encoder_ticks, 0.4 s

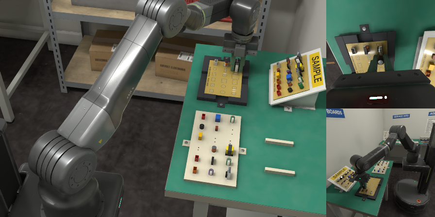R joints -60 66 37 0 77 -28, 469 588 21, 0 0 -100, 100 -4 0, 17. Torso joints 381. Base. Camera 374 -618 960, -9 72 -69, 99 14 1
1361,2796,2469,2048,2929,1734,17,381,0,0,2048

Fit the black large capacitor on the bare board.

1361,2798,2470,2048,2926,1735,27,381,0,0,2048
